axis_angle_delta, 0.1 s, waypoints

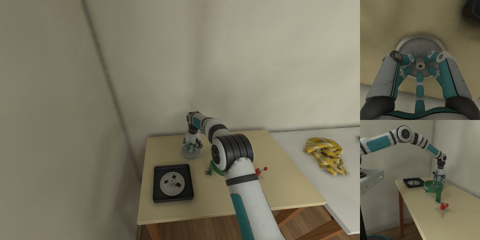R 664 352 38, 0 0 -100, 19 98 0, 36, tips 0 -26 147, 25 -8 147, 16 21 147, -15 21 147, -25 -8 147. Base. Camera 25 217 782, 74 26 -62, 33 -95 0

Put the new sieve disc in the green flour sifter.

position: -0.1 0.1 -1.4; rotation: -0.95 0.24 -0.20 0.3; gripper: 3.7; index: 0.0 0.0 0.0; middle: 0.1 0.1 -0.1; ring: 0.0 0.0 -0.1; little: 0.0 0.0 -0.1
base: 0.0 0.0 0.0
